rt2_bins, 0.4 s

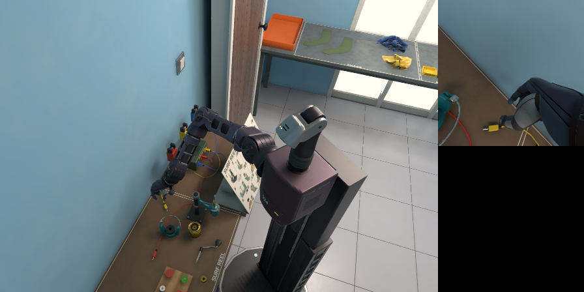R 372 -445 105, 3 12 -99, 77 -63 -6, 14, tips 12 21 105, 13 59 105, 6 36 62, -8 34 55, -18 32 50. Base. Camera 568 374 1373, -35 -57 -74, -86 51 2

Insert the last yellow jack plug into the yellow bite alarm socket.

0 124 121 123 136 114 179 209 128 128 128 128 128 128 128 128 128 128 128 128 128 128 128 128 128 128
